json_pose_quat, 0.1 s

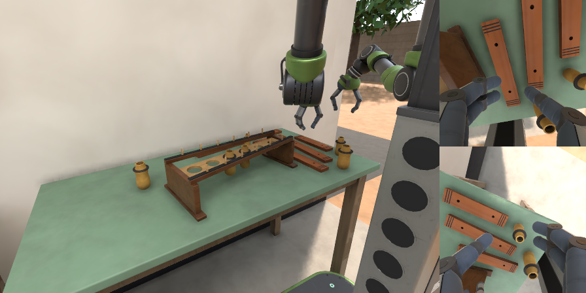R 397 -365 206, 1 0 -100, -86 -51 -1, 55, tips 0 -36 145, 12 35 147, -12 36 147. L 405 -150 158, 0 1 -100, -29 -96 -1, 32, tips 0 25 146, 12 -24 147, -12 -24 147. Base. Camera -305 623 475, 84 -40 -38, -45 -89 -4
{"right": {"position": [0.397, -0.365, 0.206], "rotation": [0.004, -0.869, 0.494, -0.002], "gripper": 0.055, "thumb": [0.000, -0.036, 0.145], "index": [0.012, 0.035, 0.147], "middle": [-0.012, 0.036, 0.147]}, "left": {"position": [0.405, -0.150, 0.158], "rotation": [0.005, -0.989, 0.146, 0.000], "gripper": 0.032, "thumb": [0.000, 0.025, 0.146], "index": [0.012, -0.024, 0.147], "middle": [-0.012, -0.024, 0.147]}, "base": [0.000, 0.000, 0.000]}

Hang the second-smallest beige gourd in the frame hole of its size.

{"right": {"position": [0.381, -0.431, 0.206], "rotation": [0.000, -0.833, 0.553, 0.000], "gripper": 0.056, "thumb": [0.000, -0.037, 0.145], "index": [0.012, 0.036, 0.147]}, "left": {"position": [0.376, -0.233, 0.141], "rotation": [0.000, -0.979, 0.202, 0.001], "thumb": [0.000, 0.026, 0.145], "index": [0.012, -0.024, 0.146], "middle": [-0.012, -0.024, 0.146]}}
